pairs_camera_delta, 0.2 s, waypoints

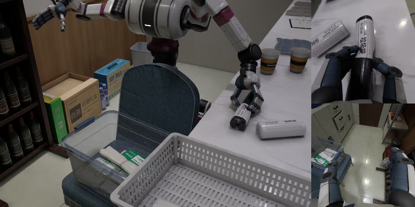R -538 -391 1581, -25 86 -44, -97 -20 17, 126, tips 0 -75 145, 23 74 147, 0 74 147, -23 74 147. L 349 17 1206, -15 94 -30, -83 5 55, 27, tips 0 23 143, 23 -19 146, 0 -21 146, -23 -24 146. Camera 1554, -1 -86 -50

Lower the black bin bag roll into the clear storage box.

R: position x=+0 y=+0 z=-1 | L: position x=-2 y=+2 z=+2 rotation rx=+0.6 ry=+0.1 rz=+0.4 grip=-15 thumb thumb_x=+0 thumb_y=-15 thumb_z=-5 index index_x=+0 index_y=+14 index_z=-4 middle middle_x=+0 middle_y=+12 middle_z=-3 ring ring_x=+0 ring_y=+12 ring_z=-3
